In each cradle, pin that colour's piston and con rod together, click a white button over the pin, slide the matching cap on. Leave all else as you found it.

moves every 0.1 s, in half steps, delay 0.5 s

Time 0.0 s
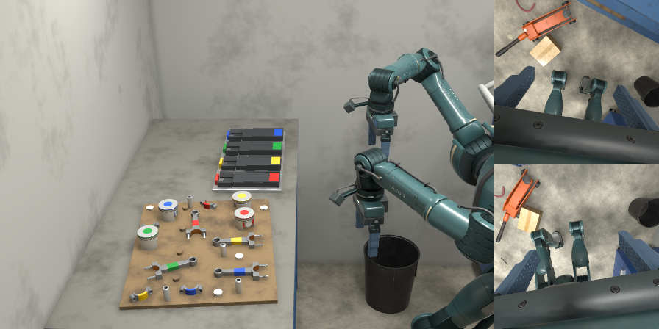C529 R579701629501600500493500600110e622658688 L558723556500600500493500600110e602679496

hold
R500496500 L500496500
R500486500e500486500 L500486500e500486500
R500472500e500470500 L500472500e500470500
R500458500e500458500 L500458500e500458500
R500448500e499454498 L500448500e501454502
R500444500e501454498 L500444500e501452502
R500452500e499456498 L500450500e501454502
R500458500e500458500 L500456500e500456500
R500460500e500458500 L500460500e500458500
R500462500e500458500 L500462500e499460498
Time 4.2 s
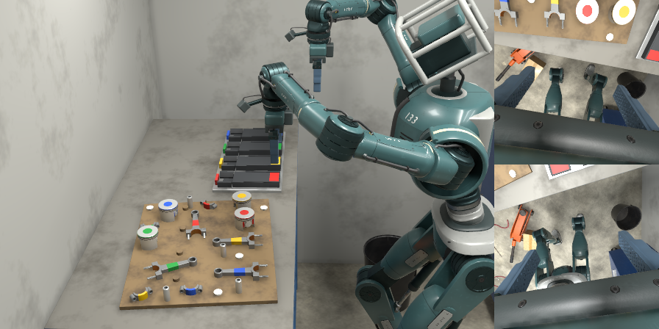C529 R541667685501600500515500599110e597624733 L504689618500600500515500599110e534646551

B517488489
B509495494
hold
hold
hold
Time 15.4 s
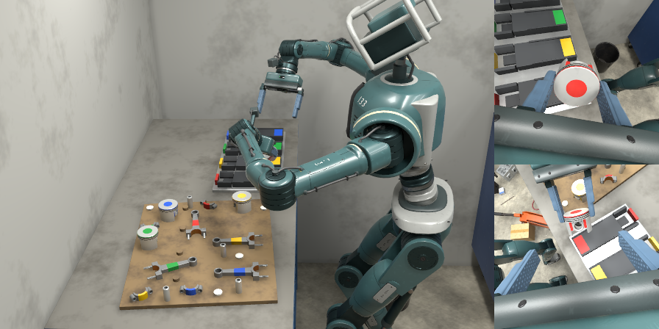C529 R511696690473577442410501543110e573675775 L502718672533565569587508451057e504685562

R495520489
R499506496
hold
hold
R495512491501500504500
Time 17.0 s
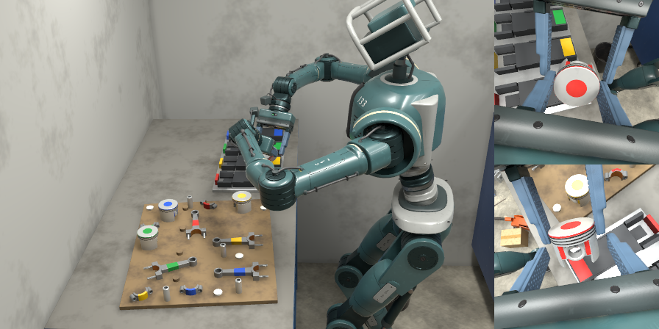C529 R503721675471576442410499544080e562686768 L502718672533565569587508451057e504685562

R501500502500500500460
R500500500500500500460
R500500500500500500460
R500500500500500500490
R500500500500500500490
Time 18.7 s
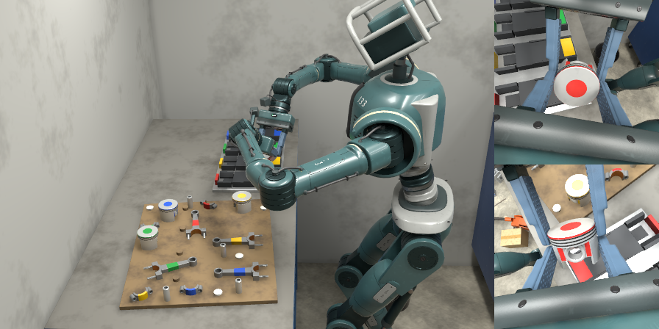C529 R503721674471576442410499544057e561687768 L502718672532565569587508451060e504685562

hold
R482500503501510489500e484488490 L493486483
R461500508506524477500 L483476465498502501500
R443502513512542463500 L461484443491506511500
R433504519517558453500 L446502427480514523500
R433504519521568447500 L437520423467528542500e498460499
R431504521524576449500e430452421 L439534431451540553500e494470506
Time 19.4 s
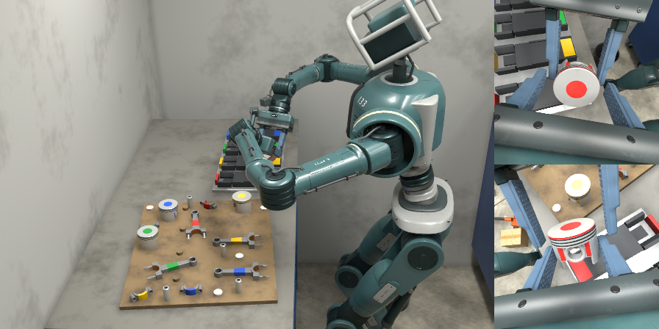C529 R503721674471576442410499544057e561687768 L502718672532565569587508451080e504685562

R431510521528582454500 L443542436442548556500
R431516521532582461500 L441542439438550550500e477450555
R435534520530574470500 L441544437441546541500
R443548518527562479500 L442546440453536531500
R466554511517536488500 L460546460472522517500
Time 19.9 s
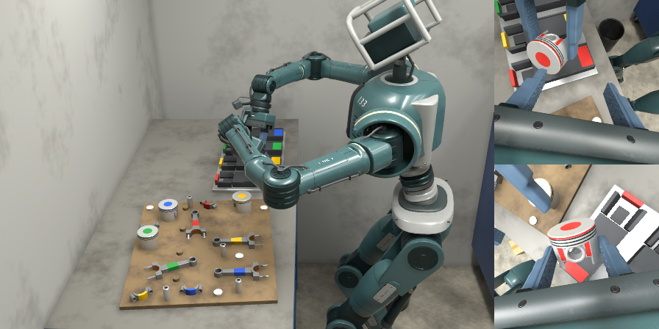C529 R489722678481590462438519576057e547679756 L492717658527578556579515441080e505680558

R486546502508514498500 L476538478
R499528502 L493522492
R501512502
hold
hold
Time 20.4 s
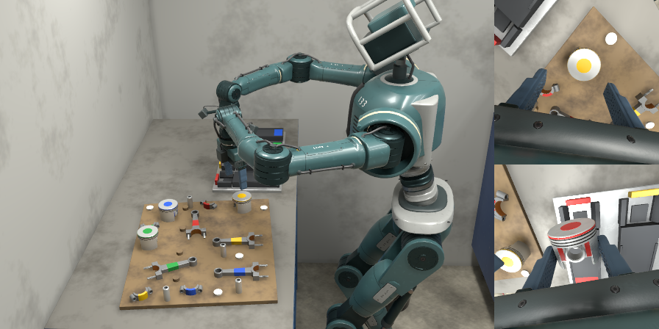C529 R471730683500600496509504600057e531674729 L475729640501600502542501409080e501672569

R500508500 L514496506
R500516500 L529494514
R500522500 L539502519
R500522500499498498500 L539516519
R500524500 L527532513
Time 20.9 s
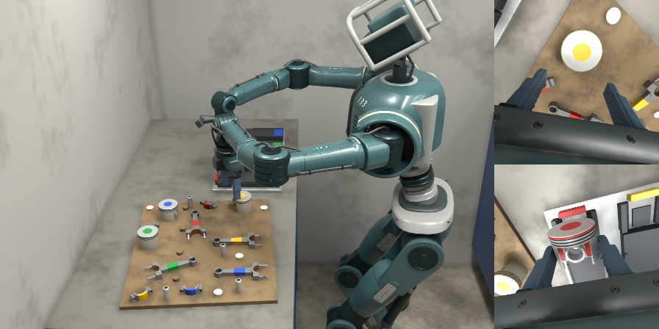C529 R470735684499600498511502599057e531676729 L474733638500600500540500408080e501673569

R500524500500500500500 L510542505
R500522500 L502542499e499514502
R500518500 L499534498e499508502
L500520500
hold
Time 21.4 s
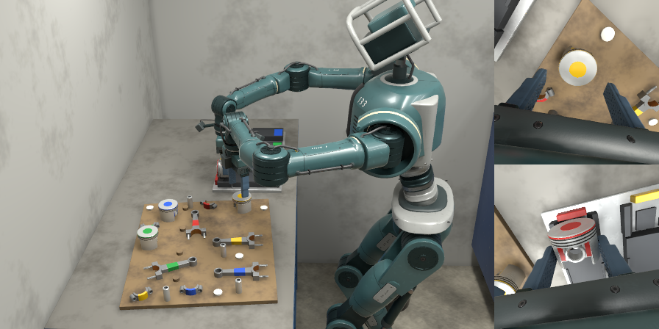C529 R470739684500600498511502599057e531679728 L481734642500600500540500408080e500674569

hold
hold
R500502500500500500523 L500498500500500500460
L500498500500500500460
L500500500500500500460
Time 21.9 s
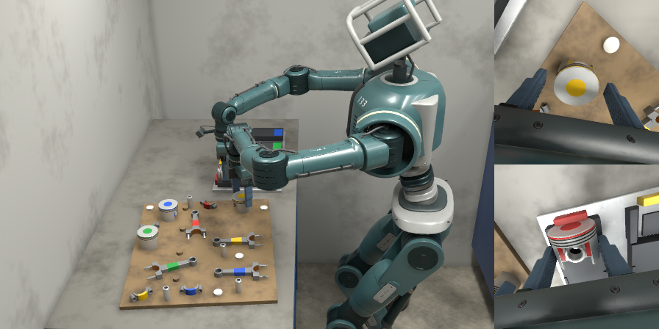C529 R470744684500600498511502599057e531681728 L482743642500600500540500408080e500677570

L500500500500500500460
L500500500500500500460
L500500500500500500490
L500500500500500500490
L500500500500500500490
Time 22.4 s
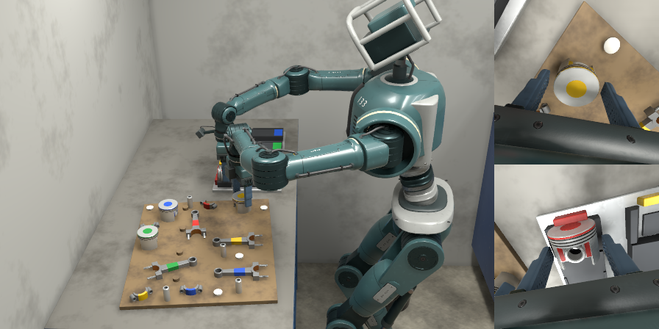C529 R470744684500600498511502599073e531681728 L482743642500600500540500408068e500677570

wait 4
R500486500 L500478500
R502470499 L500456500500498500500
R506452500e500468508 L504438507504484499500
R515442502498496501500 L511436515507464496500
R530436501490478507500 L515450521510438491500
R544436499481458512500 L515466521512418486500
R550446499475444520500 L515478521513410481500e505496484
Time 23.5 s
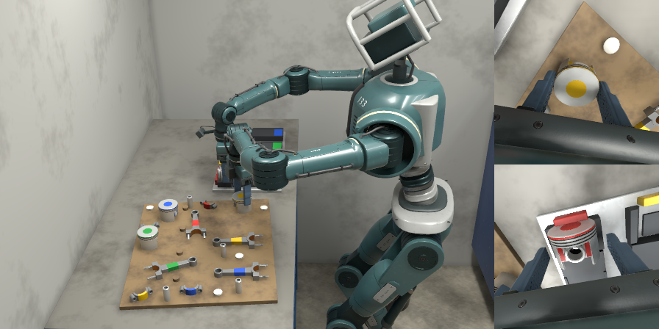C529 R470744684500600498511502599080e531681728 L482741642501600500540500408057e500677570

R551456495474440525500 L515482521514408479500e505496488
R551466495475440527500 L515486521511408476500e505498488
R551470495478440530500 L515488521508406472500e505500488
R551470497479440534500 L513486521508408470500
R554470498480442537500 L515488521506410467500
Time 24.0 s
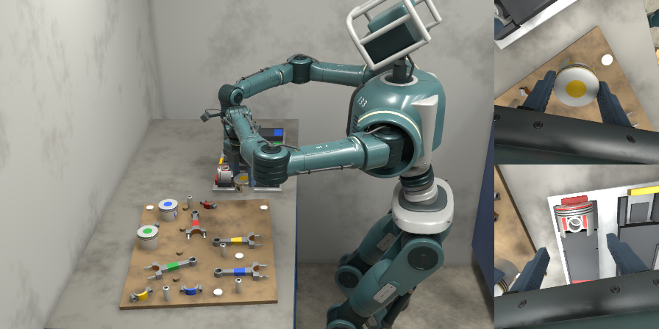C529 R477727684495599488490511599080e537674742 L485728646505599510579502438057e501672568

R554472498481446539500 L514490519505410463500
R556474498483450539500e566520553 L515490521505412461500
R554474498488458535500e562510546 L515490521502414458500
R550474499490468530500 L515492521500416454500
R540482500495482518500 L512492519500416452500e504498493
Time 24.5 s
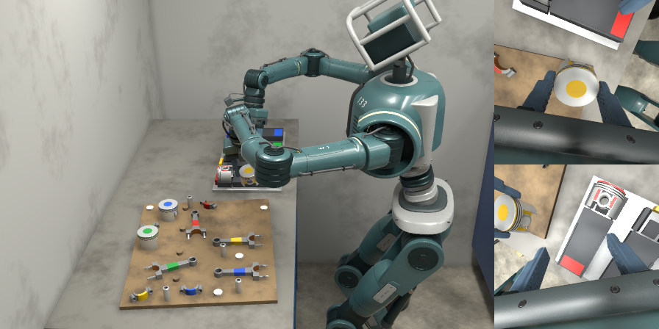C529 R491718682481590461437519575080e552679761 L489724652513596526597482515057e502673565

R528488502498492507500 L512492519497418449500
R515494502 L515492521496420447500
L515494521495422443500
L515492522494424441500
L515492522493426437500e503498495
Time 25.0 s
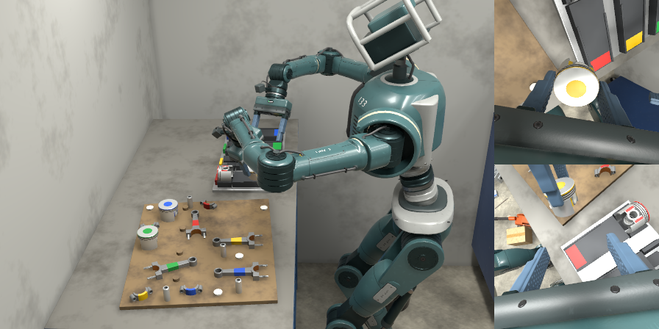C529 R503712682473578443411503546080e565682770 L492722656521589541554455571057e503674563

L518492524491428436500
L518492524490432434500
L518494524491440436500
L518494524491448444500
L518494524493464463500
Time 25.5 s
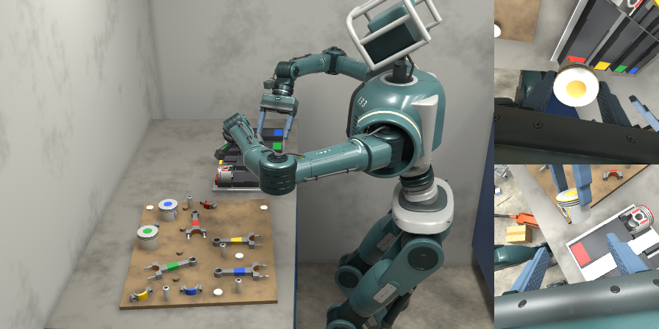C529 R507710682473577442410500543080e568682772 L496720662528579555471452583057e504674561

L518496524495482478500
L510498514500494492500
hold
L500500500500500500500
hold
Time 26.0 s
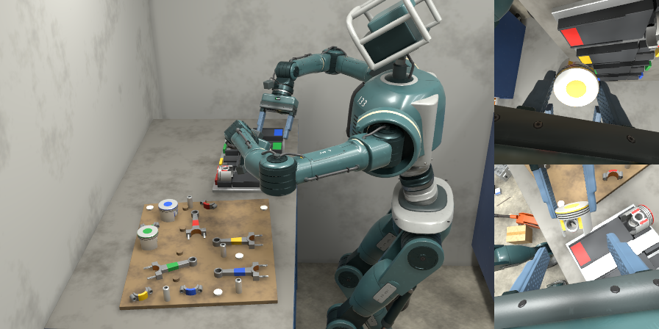C529 R507710682473577442410500543080e568681772 L500719668534566567414493551057e504675560

hold
R498512488501504504500
R495526478504508507500
R491538471504508507500
R485540471
